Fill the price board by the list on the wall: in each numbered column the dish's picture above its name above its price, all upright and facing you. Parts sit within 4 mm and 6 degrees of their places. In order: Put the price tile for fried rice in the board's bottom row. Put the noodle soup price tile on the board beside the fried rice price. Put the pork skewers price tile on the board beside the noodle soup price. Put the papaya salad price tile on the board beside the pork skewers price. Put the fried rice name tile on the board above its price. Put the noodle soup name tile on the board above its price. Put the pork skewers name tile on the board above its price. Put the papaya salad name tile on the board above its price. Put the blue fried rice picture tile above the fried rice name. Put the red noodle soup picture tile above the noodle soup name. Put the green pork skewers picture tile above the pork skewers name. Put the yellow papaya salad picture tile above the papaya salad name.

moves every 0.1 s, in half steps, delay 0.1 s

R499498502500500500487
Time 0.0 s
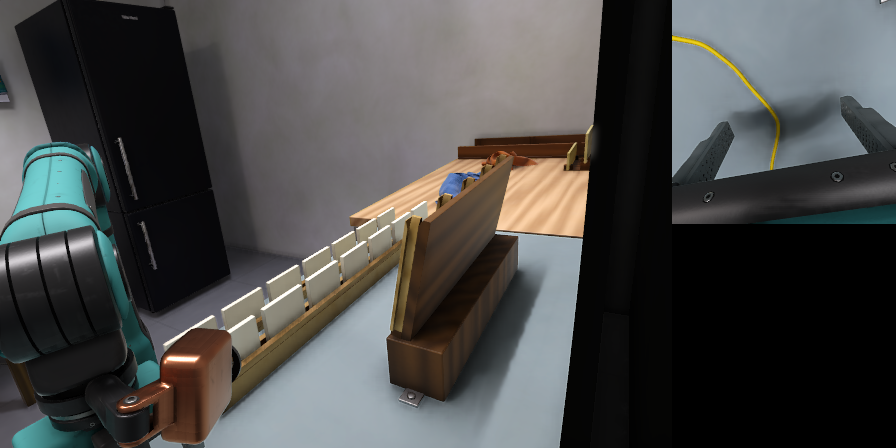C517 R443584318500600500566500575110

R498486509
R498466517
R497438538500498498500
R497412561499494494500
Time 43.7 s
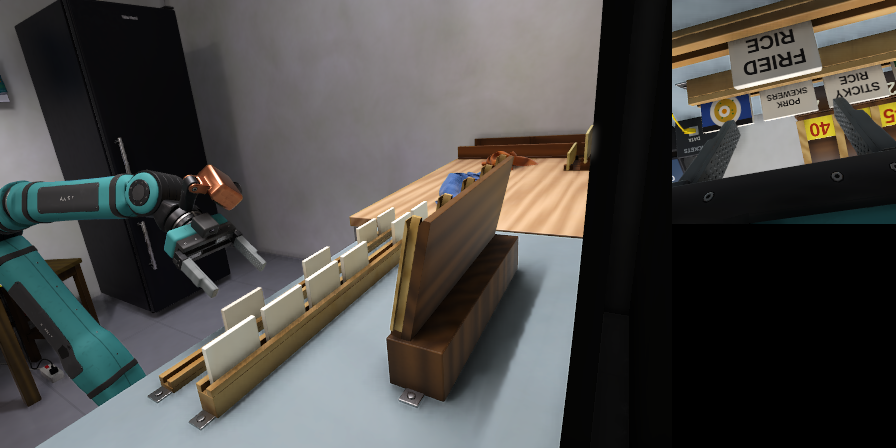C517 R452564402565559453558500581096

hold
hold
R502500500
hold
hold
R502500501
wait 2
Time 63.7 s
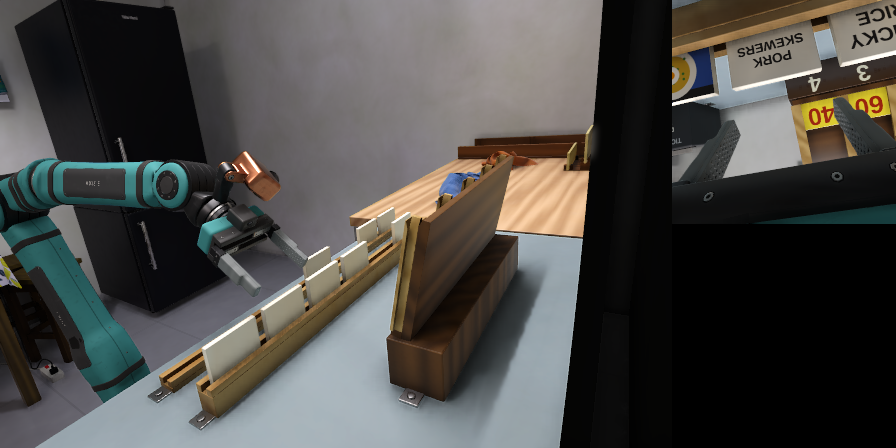C517 R472559387566558452559500581096

hold
hold
R498516500
R499532502
R499546502
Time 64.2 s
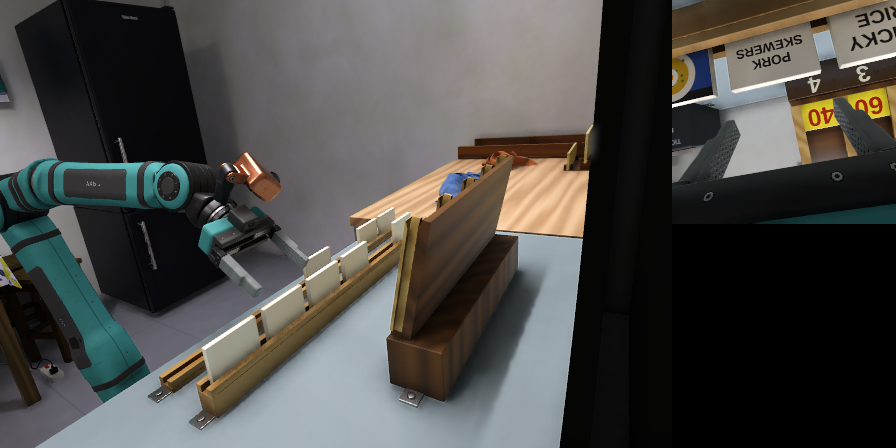C517 R472560388566558452559500581096

R499546502
R498540500
R498530500
R498518500
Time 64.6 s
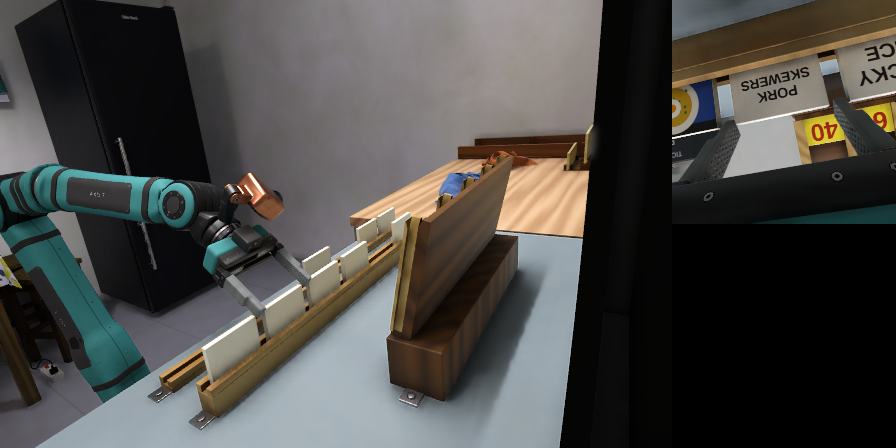C517 R472568388566558452559500581096

hold
hold
hold
R500498502500500498481
hold
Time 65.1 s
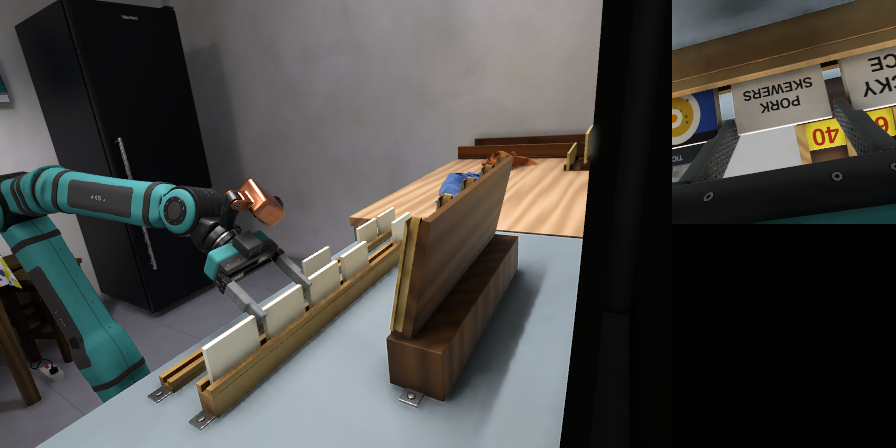C517 R472570388566558452559500581096

hold
R498498500
hold
R498496500
R499492502
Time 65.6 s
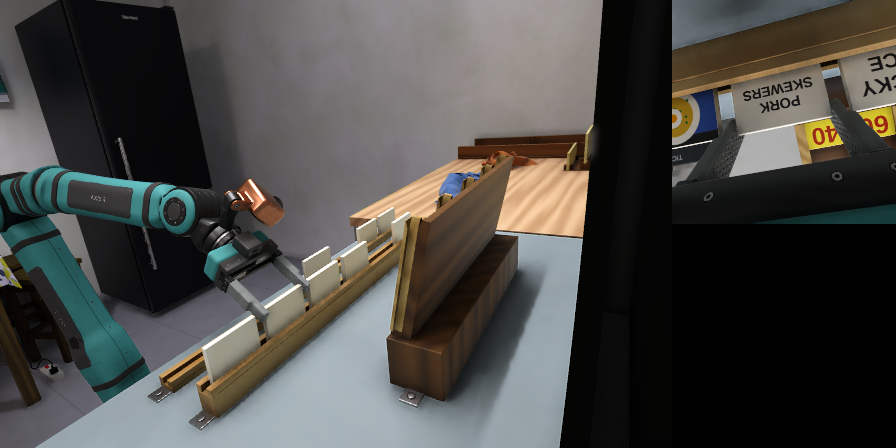C517 R472570388567557452559500581086

R500478502
R500460502
R502430501
R505404503500500502500
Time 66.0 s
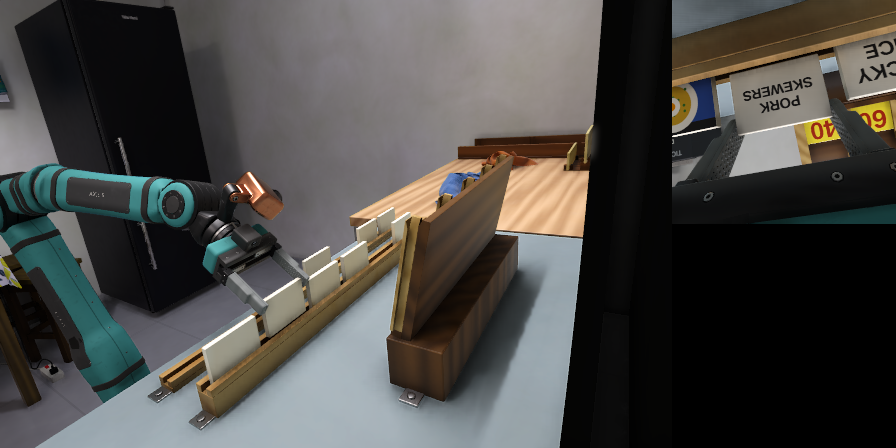C517 R472565388567557452559500581086

R522382505501500504500
R544374510503500505500
R571380513504500507500
R591390517506500509500
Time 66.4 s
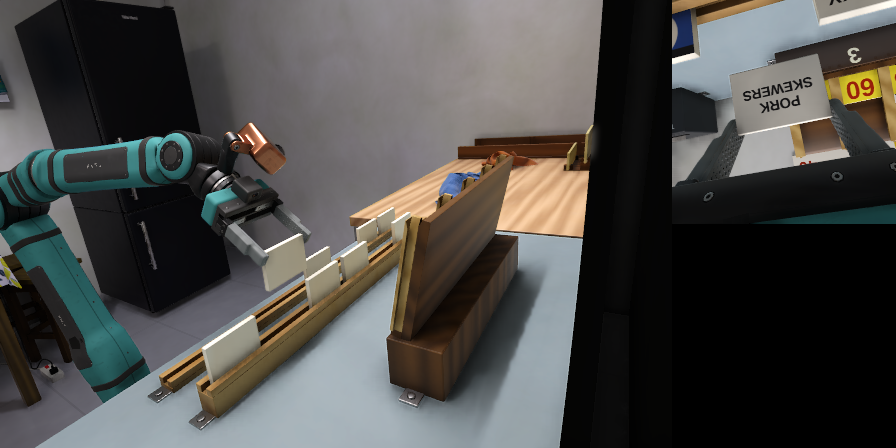C517 R477545389565560453559500581086

R607404517506500509500
R617416516506500509500
R625426514506498509500
R629434511506498509500
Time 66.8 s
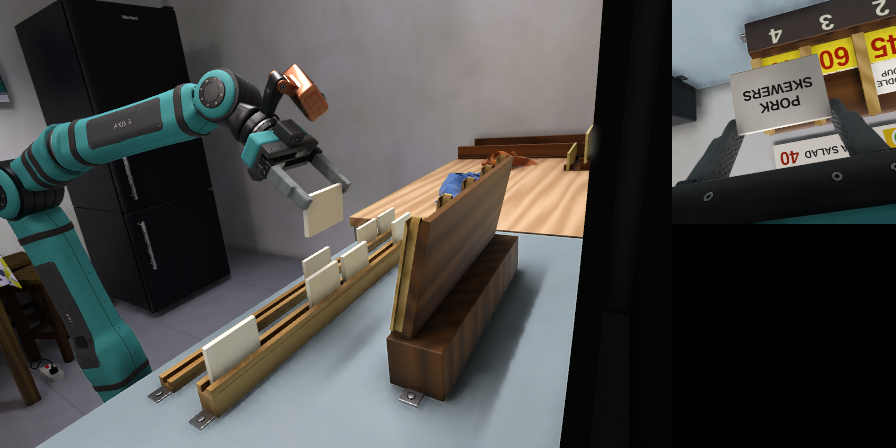C517 R496529391561565455559500581086

R633442506506498509500
R634450500506500507500
R636460491506500507500
R632468484506500507500
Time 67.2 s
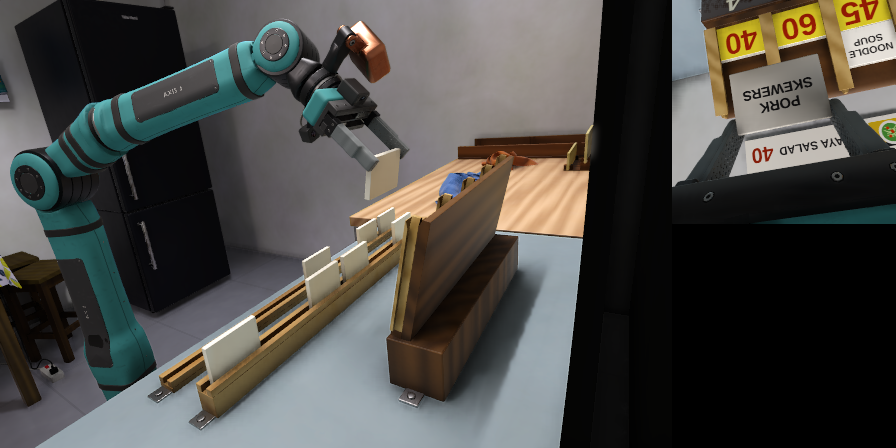C517 R520519392557571459558500581086

R619480474
R599492469
R571502470
R545506474
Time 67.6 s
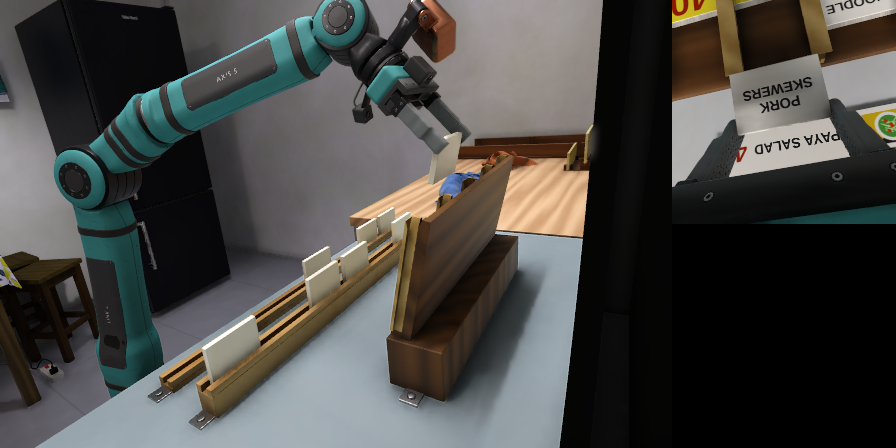C517 R541516387555574460558500581086

R523504484
hold
R500498498500500500500
hold
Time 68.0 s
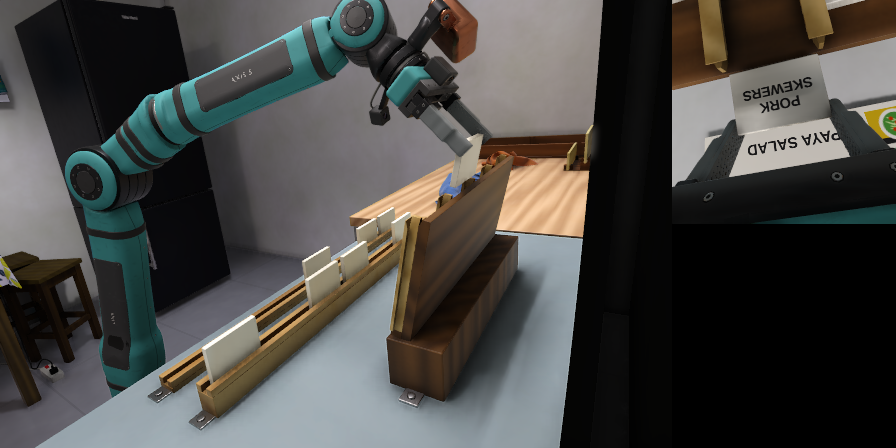C517 R546517385555573460558500581086

hold
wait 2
R494496500
hold
hold
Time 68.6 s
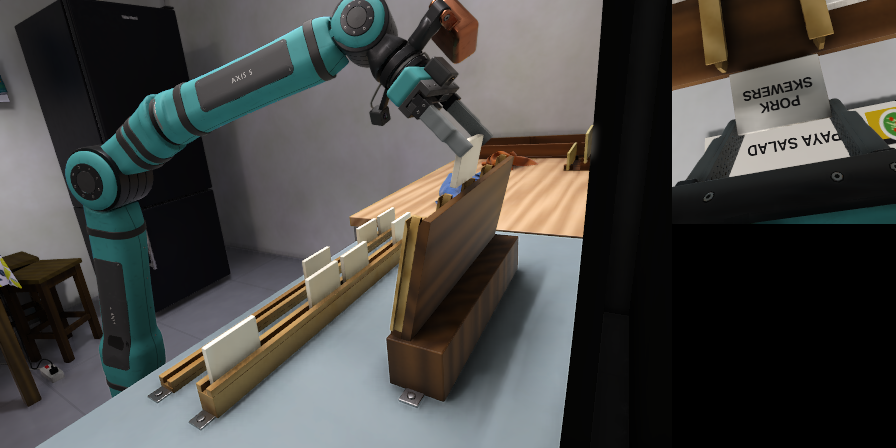C517 R545517385555573460558500581086

R496496499
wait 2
R496504499
R494510500500500498500
R492522502
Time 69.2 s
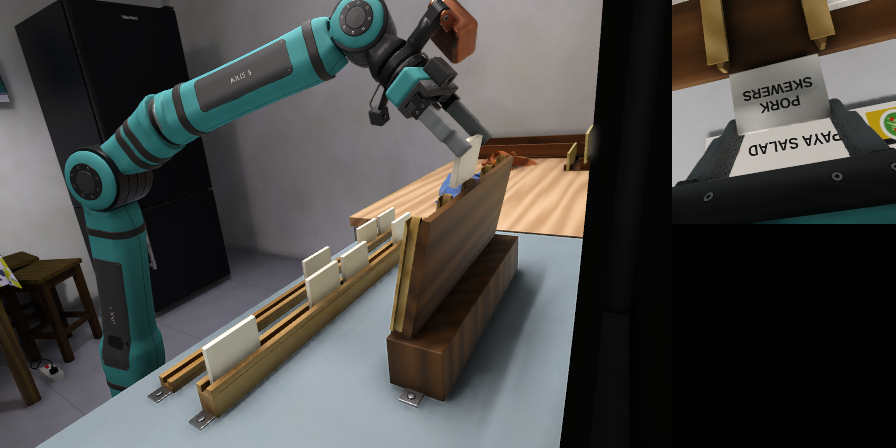C517 R545518384555573460558500581086

R491528504
R489536505
R489538505
R491536504
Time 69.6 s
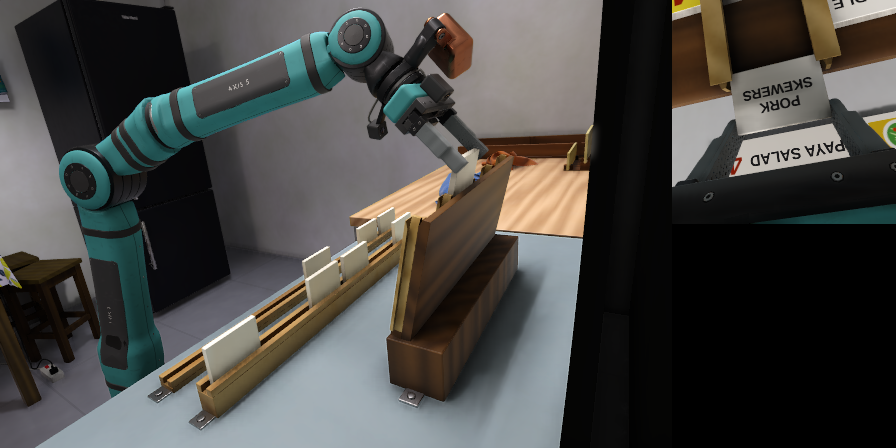C517 R544524385556573460558500581086

R493528504
R494514501
hold
hold
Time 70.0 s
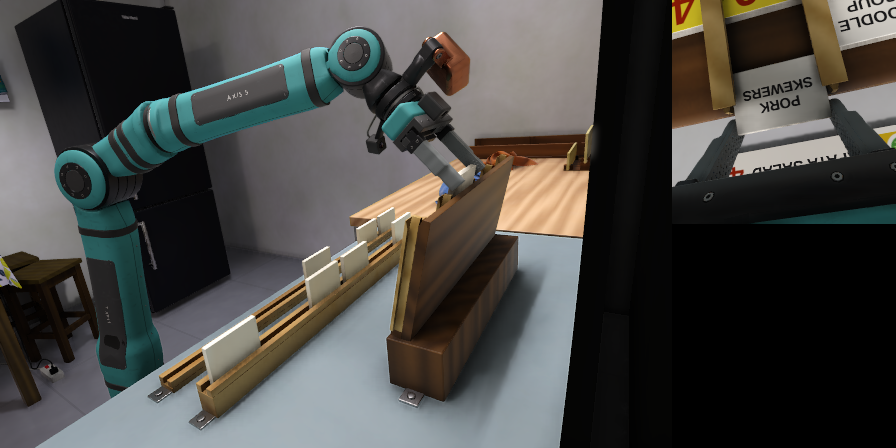C517 R543528386555573460559500581086

hold
R498498500500500498510
R496498501500500498509
hold
R496496499500500500500
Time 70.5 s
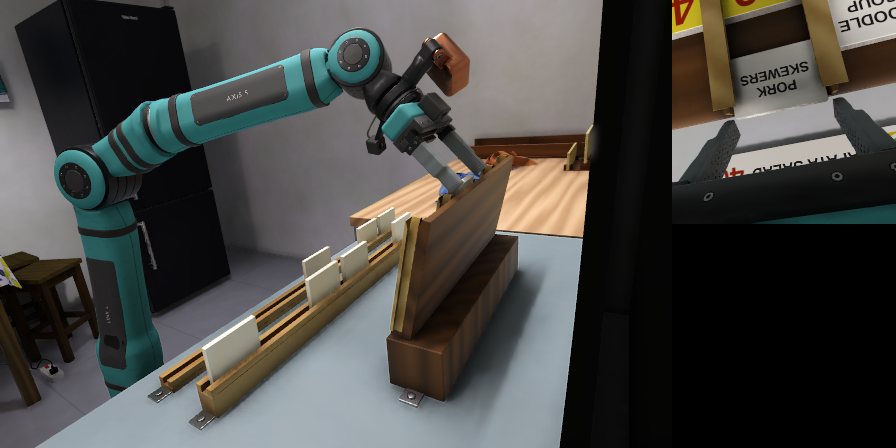C517 R543529386556573460559500581095

R496494501
R496494501
R488490509
R474484519
